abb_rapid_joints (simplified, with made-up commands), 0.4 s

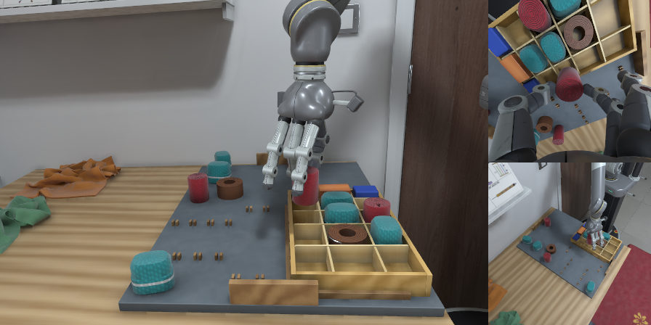R joints 2 38 32 106 -41 48 -35, 555 221 168, 4 4 -100, 38 92 5, 47, tips 0 -36 175, 30 94 176, 0 33 177, -30 95 176. Torso joints 810. Camera 504 932 423, 23 -92 -31, -97 -22 -6
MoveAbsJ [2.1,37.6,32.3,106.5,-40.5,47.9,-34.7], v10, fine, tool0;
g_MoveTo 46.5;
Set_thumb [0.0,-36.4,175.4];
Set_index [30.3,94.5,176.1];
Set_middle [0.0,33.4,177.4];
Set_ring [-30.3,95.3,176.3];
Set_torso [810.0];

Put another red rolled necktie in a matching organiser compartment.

MoveAbsJ [2.3,37.5,32.2,106.8,-40.5,48.0,-34.9], v10, fine, tool0;
g_MoveTo 31.6;
Set_thumb [0.0,-23.0,172.3];
Set_index [30.3,94.4,176.1];
Set_middle [0.0,13.5,172.2];
Set_ring [-30.3,95.2,176.4];
